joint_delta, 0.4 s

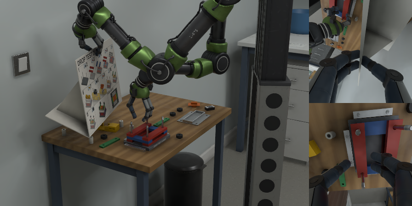R joints -40 -4 105 -36 -85 -113, 416 -18 105, 0 3 -100, -88 47 2, 37, tips 0 -27 145, 12 27 146, -12 27 146. L joints -8 32 105 27 -100 -156, 587 26 399, -24 -50 -83, 97 -20 -16, 0, tips 0 7 144, 12 -7 146, -12 -6 146. Torso joints 785. Base. Camera 224 1884 848, 6 -94 -34, -100 -7 0

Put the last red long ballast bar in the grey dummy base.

R569432615506474452499t500500500i500499500m500500500 L500500501500500500500t500475486i500524486m500523487 B500500500
